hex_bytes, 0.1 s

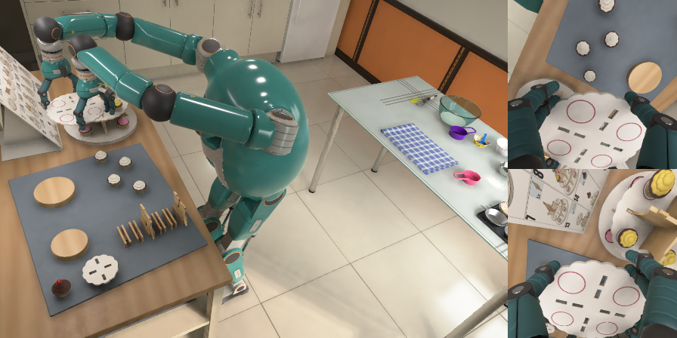R -533 769 1056, -2 100 -1, 56 2 83, 96, tips 0 -57 145, 12 56 147, -12 56 147. L -403 769 976, 1 100 -3, -47 -2 -88, 96, tips 0 57 145, 12 -56 147, -12 -56 147. Base. Camera 981, 9 69 72, 99 -13 0

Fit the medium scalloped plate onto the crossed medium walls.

8008008008008008005B18008008008008008008008008008008008008008008005B68008008008008008008008008007EC7CB7EB
